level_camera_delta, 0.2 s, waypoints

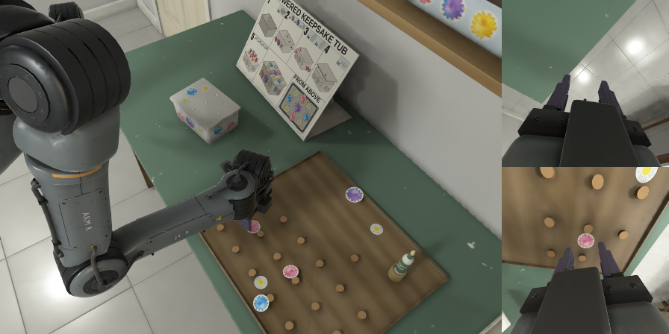R -6 867 479, 0 100 0, -58 0 -82, 48. L -471 768 882, 0 100 1, -43 1 -90, 56. Base. Camera 923, -1 81 59, 100 1 0

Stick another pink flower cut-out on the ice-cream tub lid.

R500501498500500500500 L500500500 B500500500
